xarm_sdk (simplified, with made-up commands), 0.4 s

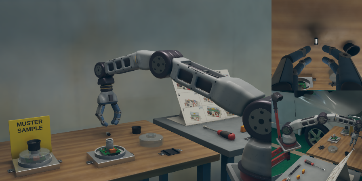R 871 -463 70, -7 12 -99, -85 -53 0, 30, tips 18 -23 146, 18 23 147, -18 23 147, -18 -24 147. Base. Camera 619 946 455, 9 -98 -16, -100 -8 -2
arm.set_servo_cartesian([871.1, -462.9, 70.0, 179.9, 8.0, -58.0])
arm.set_gripper_position(204)
arm.move_thumb(18.4, -23.4, 146.3)
arm.move_index(18.4, 22.9, 146.6)
arm.move_middle(-18.4, 23.3, 146.6)
arm.move_ring(-18.4, -23.8, 146.8)
base.move(0.0, 0.0, 0.0)

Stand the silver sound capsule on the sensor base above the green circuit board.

arm.set_servo_cartesian([872.2, -465.9, 62.5, 179.8, 8.0, -59.2])
arm.set_gripper_position(205)
arm.move_thumb(18.4, -24.0, 146.3)
arm.move_index(18.4, 23.7, 146.1)
arm.move_middle(-18.4, 23.3, 147.1)
arm.move_ring(-18.4, -23.7, 146.9)
base.move(-0.1, -0.1, 0.0)
